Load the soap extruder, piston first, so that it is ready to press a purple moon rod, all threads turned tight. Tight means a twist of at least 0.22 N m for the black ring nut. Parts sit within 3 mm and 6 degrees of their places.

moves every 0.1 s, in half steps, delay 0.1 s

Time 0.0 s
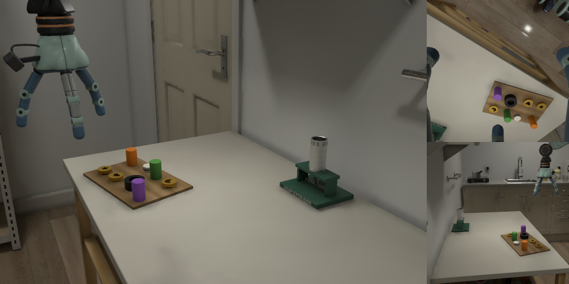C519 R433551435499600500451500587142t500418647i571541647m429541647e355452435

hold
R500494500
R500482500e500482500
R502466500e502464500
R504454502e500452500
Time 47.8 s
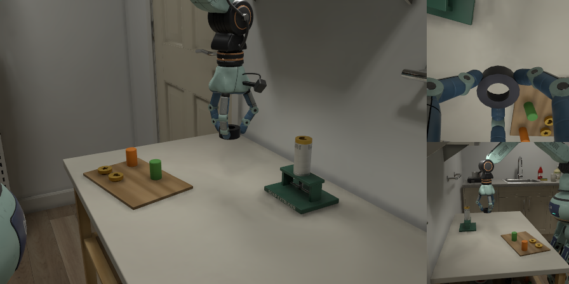C519 R511572488499600499403499476043t500471646i526515646m474515646e457461441

R614474500
R607478486
R593484471
R571488463
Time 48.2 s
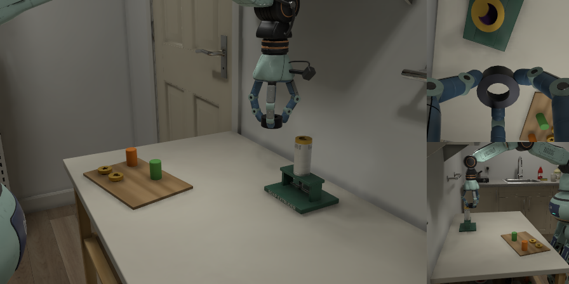C519 R536567488499600499404499472043t500471646i526515646m474515646e468478441

R552494458
R535498461
R521498471
R511498482
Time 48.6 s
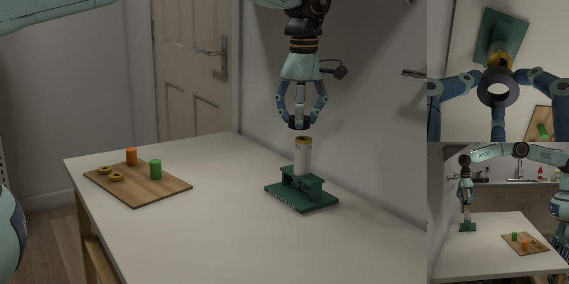C519 R549565478500600500404500472043t500471646i526515646m474515646e475487435

hold
Ri471485484m529485485
hold
R500500500
R500504500
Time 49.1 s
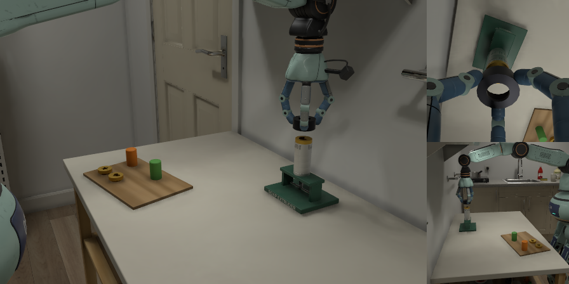C519 R549565477500600500404500472043t500471646i526515646m474515646e475487435

R500512500
R502518500
R502520500
R500518500
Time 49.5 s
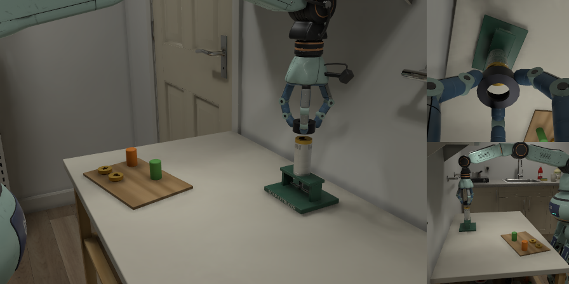C519 R549567477500600500404500472043t500471646i526515646m474515646e475488435

R500514500
R500512500
R500512500
R500512500
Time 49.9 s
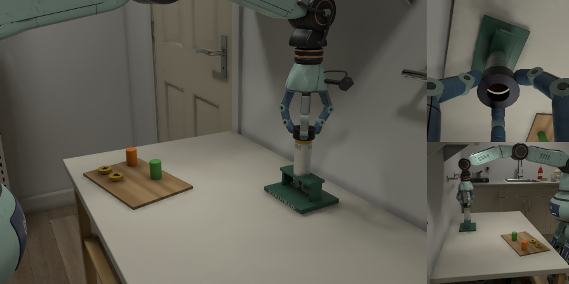C519 R549571477500600500404500472043t500471646i526515646m474515646e476490435

R500512500
R500512500
R500512500
R500508500
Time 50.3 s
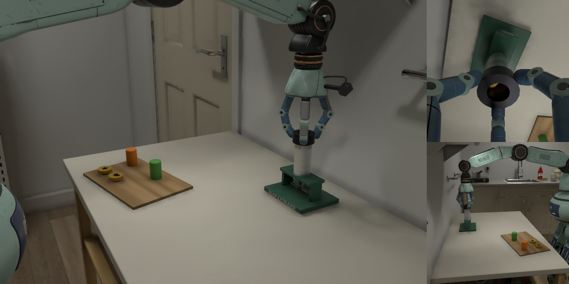C519 R549573477500600500404500472043t500471646i526515646m474515646e476491436

R500504500
hold
hold
R500502500500546500500
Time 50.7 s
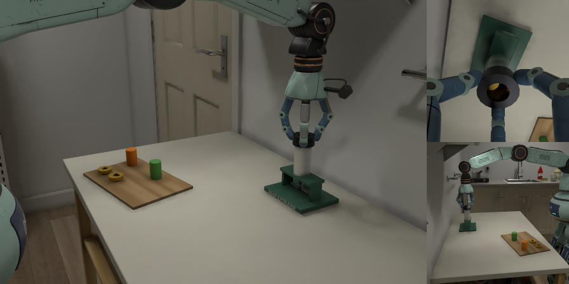C519 R549575477500600500404500472043t500471646i526515646m474515646e476492436

R500502500502592500500
R500502500502610500500
R500502500500610500500
R500502500500612500500
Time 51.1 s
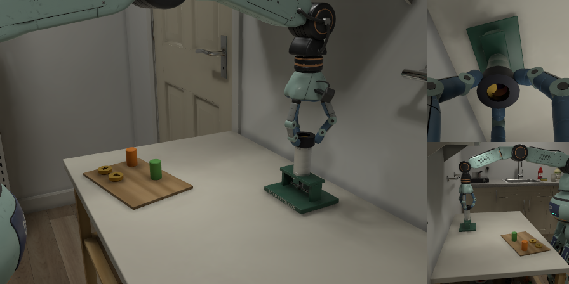C519 R549575477500600500407500536043t500471646i526515646m475515646e476491435

R500502500500612500500
R500502502500612500500i470486484
R500502502500612500500
R500502500502610500500
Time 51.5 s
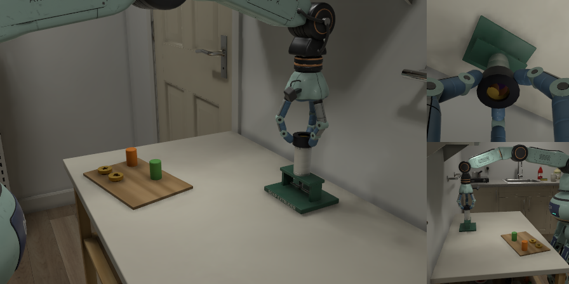C519 R549575477500600499465500594043t500471646i526515646m475515646e476492436

R500502502502610500500
R500502502500610500500
R502500502500610500500
R502502502500608500500
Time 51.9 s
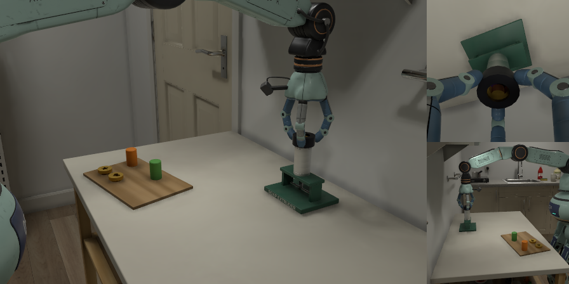C519 R549575477500600500554500584043t500471646i526515646m474515646e476492436

R502502500500610500500
R502502500502612498500
R502502500502612498500
R502500500500612500500
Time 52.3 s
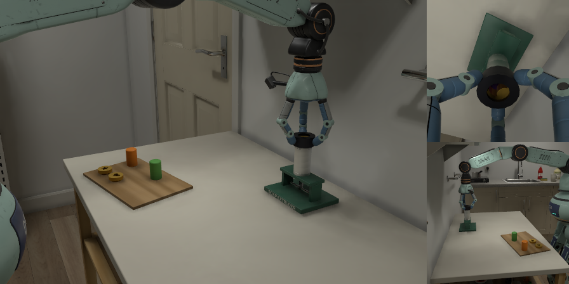C519 R549575477500600500599500516043t500471646i526515646m474515646e476491436

R502502500500612500500
R502502500500610500500
R502500500502610500500
R502502500502612500500
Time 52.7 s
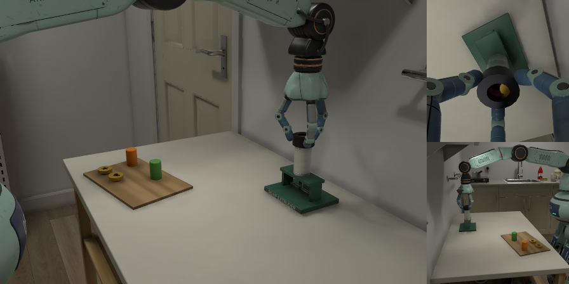C519 R549575477500600500584500445043t500471646i526515646m474515646e476492436

R502502500500610500500
R500502500500610500500
R500502498500610500500
R500502498500610500500
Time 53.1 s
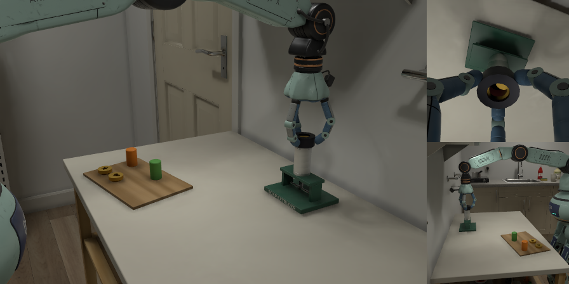C519 R549575477500600500515500401043t500471646i526515646m474515646e476492436

R500502500500610500500
R500500500500610500500
R500502500500602500500
R500502500500564500500m530486485
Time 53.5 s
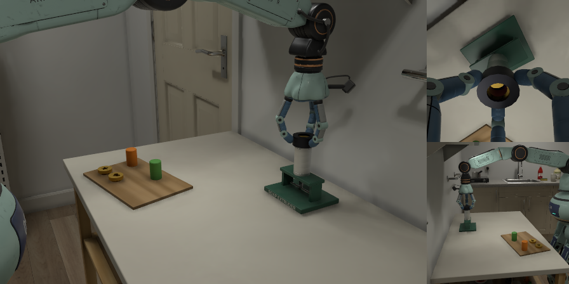C519 R550575477500600500437500422043t500471646i526515646m474515646e476492436

R500500500500522500500
hold
hold
R500502500500496500500t500516494i476489489m523489490
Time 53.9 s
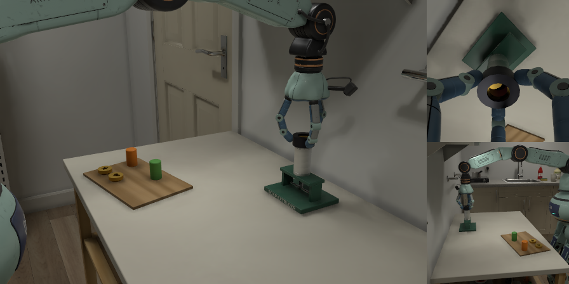C519 R550575477500600500424500435043t500471646i526515646m475516646e476492436

R500502500500492500500t500506498i491496497m508496497
R500502500500490500500t500499500i501500500m499501500
R500502500500484500500t500497500i503501500m498502500
R498502500500448500500t500496500i503501500m498502500
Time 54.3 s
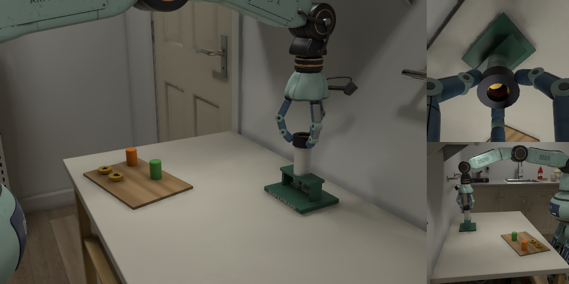C519 R550575477500600500428500431046t500470646i527516646m472516646e476492436

R500500500500410500500
R500498500500392500500m499501500
R500500500500390500500t500499500i501501500m499500500
R500500500500390500500t500499500i502501500m498500500
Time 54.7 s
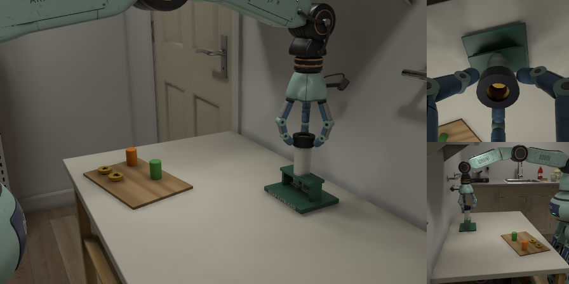C519 R549575477500600500486500401052t500466646i529517646m471518646e476492436

R500500500500390500500t500498500
R500500500500390500500t500498501
R500500500500390500500
R500500500500390500500
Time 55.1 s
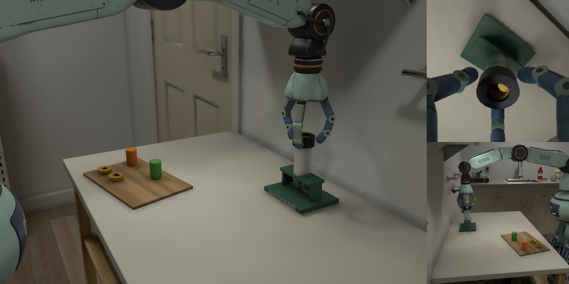C519 R549575477500600500572500430055t500464647i531518646m469518646e476492436

R500500500500392500500
R500500500500390500500
R500500500500390500500
R500500500500390500500
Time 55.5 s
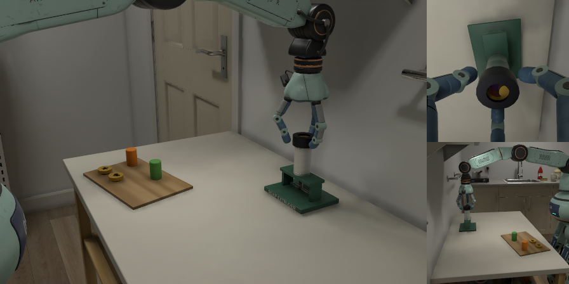C519 R549575477500600500600500496056t500464647i531518646m469518646e476492436

R500500500498392500500
R500500500498392500500
R500500500500392500500
R500500500500390500500
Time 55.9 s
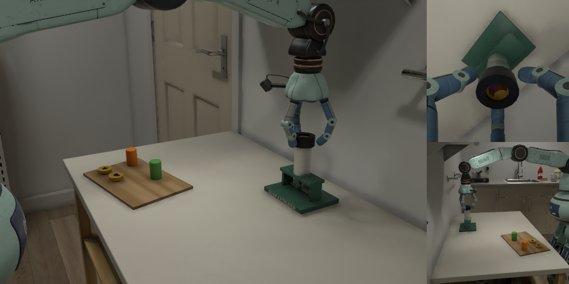C519 R549575477500600500571500571056t500464647i531518646m469518646e476492436

R500500500500390500500
R500500500500390500500
R500500500498390500500
R500500500498390500500
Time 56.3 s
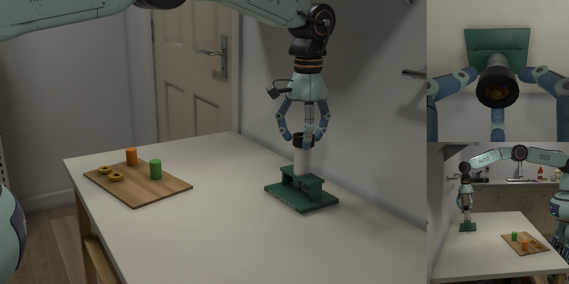C519 R549575477500600500495500600056t500464647i531518646m469518646e476492435

R500500500500390500500
R500500500500390500500
R500500500500390500500
R500500500500390500500
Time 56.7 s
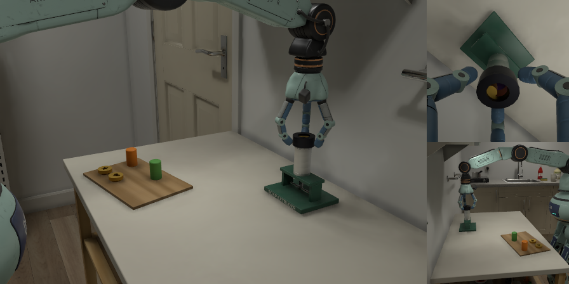C519 R549575477500600500423500563056t500464647i531518646m469518646e476492436

R500500500500390500500
R500500500500390498500
R500500500500398498500
R500498500498438500500
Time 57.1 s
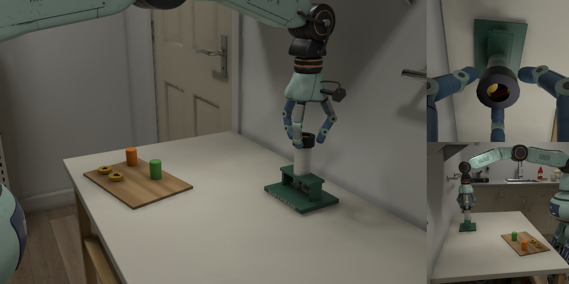C519 R549575477500600500401500486056t500464647i531518646m469518646e476492436

hold
R500502500500496500500
hold
hold
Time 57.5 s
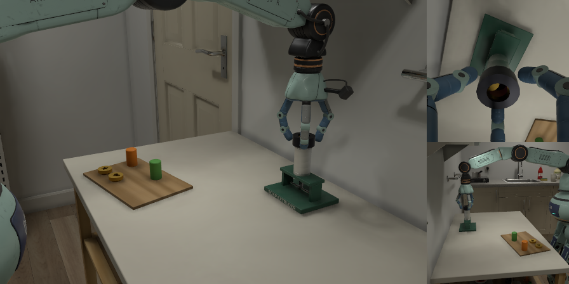C519 R549575477500600500406500467056t500464647i531518646m469518646e476492436

R500498500500506500500t500506500i497498501m504498501
R500498500500510500500
R500500500500510500500t500506499i496498500m504498500
R500500500500516500500t500502500i495497500m505497500
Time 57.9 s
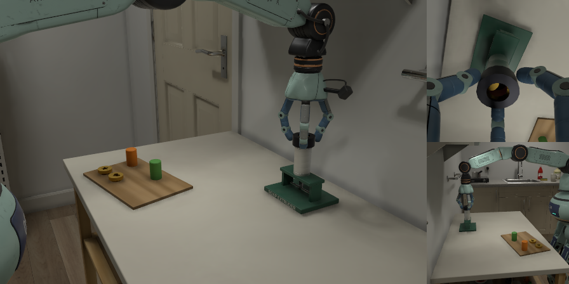C519 R549575477500600500404500473048t500469647i528516647m472516647e476492436

R500500500500550500500i498499500m502499500
R500500500500590500500t500510497i488493496m512493496
R500502500502608500500t500519492i478487489m522487489
R500502500502610500500t500525489i470483483m529482483
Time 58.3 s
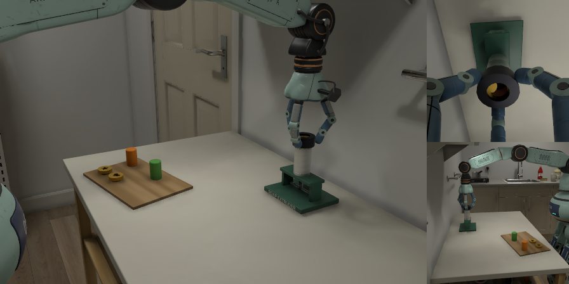C519 R549575477500600500405500530044t500470646i527515647m475515647e476492436

R500500500500608500500i471484484
R500500500500610500500
R500498500500612500500
R500498500502610500500
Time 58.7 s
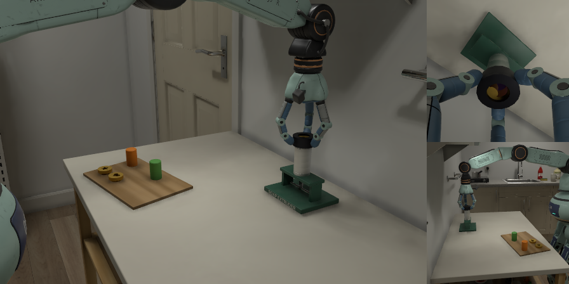C519 R550575477500600500457500591043t500471646i526515646m475515646e476492436

R500500500502610500500
R500500500500610500500
R500498500500610500500
R500498500502610500500
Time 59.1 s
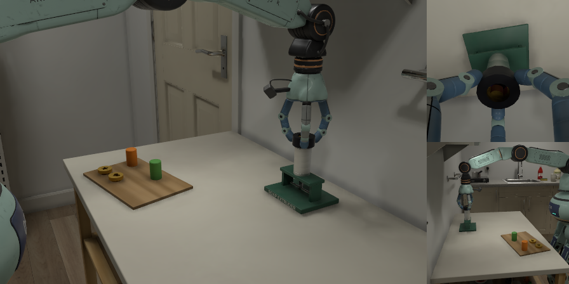C519 R549575477500600499529501596043t500471646i526515646m475515646e476492436

R500500500502610500500
R500500502500610500500
R500498502500610500500
R500498502502612500500
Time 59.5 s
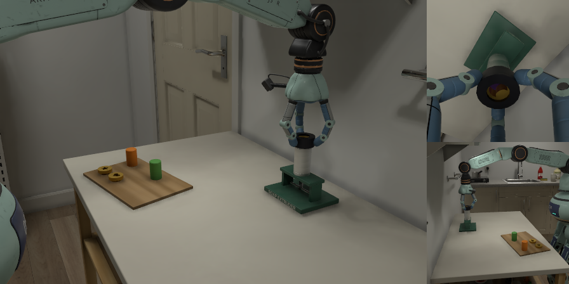C519 R549575477500600499590501544043t500471646i526515646m475515646e476492436

R500500500502610498500
R500500500500610498500
R502498500500610500500i472482485
R502498500502610500500
